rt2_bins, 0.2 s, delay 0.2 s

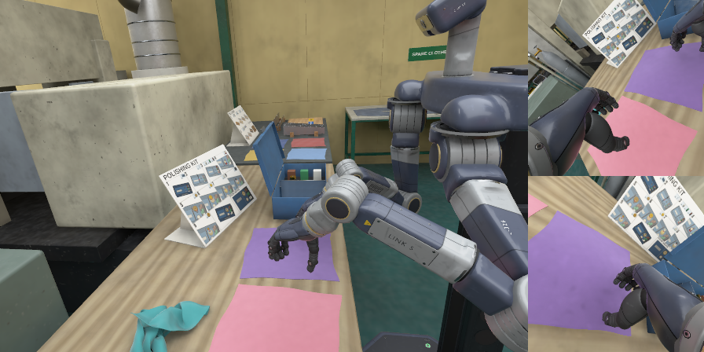R 389 -69 57, 0 0 -100, 97 -23 0, 59, tips 15 10 124, 21 84 125, 4 85 125, -13 85 122, -28 87 109. L 419 262 171, 6 -6 -100, -82 56 -8, 60, tips 15 -9 124, 21 -84 125, 4 -85 125, -12 -85 122, -28 -87 109. Base. Camera 363 849 603, 18 -92 -35, -98 -17 -8

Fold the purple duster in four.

0 139 119 127 128 128 137 95 128 128 128 128 128 128 128 128 128 128 128 128 128 128 128 133 106 113 129 131 150 94 128 128 128 128 128 128 128 128 128 128 128 128 128 128 128 128 128 128
